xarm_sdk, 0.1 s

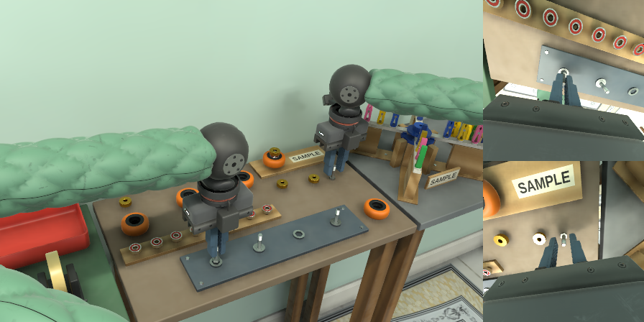R 790 39 33, 0 0 -100, 40 -92 0, 24. L 528 323 49, 0 0 -100, 42 -91 0, 6. Camera -78 365 667, 81 -10 -57, -9 -99 6
right.set_servo_cartesian([789.8, 39.2, 32.8, 179.8, -0.2, 23.7])
right.set_gripper_position(186)
left.set_servo_cartesian([527.9, 322.9, 49.0, -180.0, 0.0, 25.0])
left.set_gripper_position(47)

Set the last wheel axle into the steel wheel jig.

right.set_servo_cartesian([789.3, 38.5, 33.0, 180.2, 0.1, 23.7])
right.set_gripper_position(1)
left.set_servo_cartesian([527.8, 323.1, 49.1, -180.0, 0.0, 25.0])
left.set_gripper_position(1)
